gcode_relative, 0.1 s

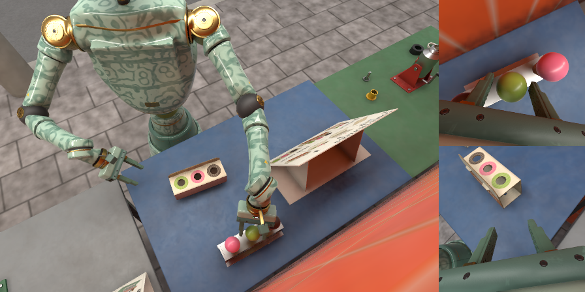R 451 -34 113, 12 66 -74, 98 -18 0, 55. L 675 368 116, 41 -8 -91, -19 -98 0, 62. Base. Camera 858 286 980, -51 -2 -86, 3 100 -3

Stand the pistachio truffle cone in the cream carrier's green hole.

T2 G91 G1 X-0.1 Y0.0 Z-0.4 A0.0 B0.0 C0.0 S50.3
